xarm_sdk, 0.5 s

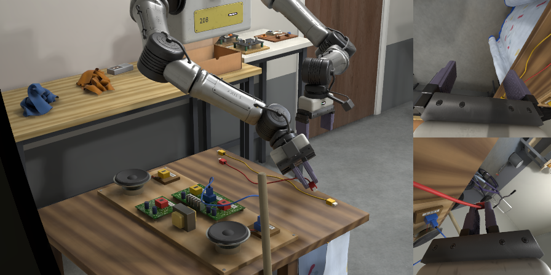R 729 -291 110, 79 -10 -61, 47 74 49, 14. L 518 -22 106, 0 0 -100, 0 -100 0, 94. Base. Camera 1651 -1389 807, -71 60 -38, 65 76 -2
right.set_servo_cartesian([729.5, -290.9, 110.1, 141.3, 38.6, 121.0])
right.set_gripper_position(125)
left.set_servo_cartesian([517.6, -21.8, 106.2, 180.0, 0.0, 0.0])
left.set_gripper_position(850)
base.move(0.0, 0.0, 0.0)

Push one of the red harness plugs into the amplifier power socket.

right.set_servo_cartesian([699.3, -305.2, 138.6, 134.6, 21.6, 103.6])
right.set_gripper_position(2)
left.set_servo_cartesian([517.4, -21.8, 106.2, 180.0, 0.0, 0.0])
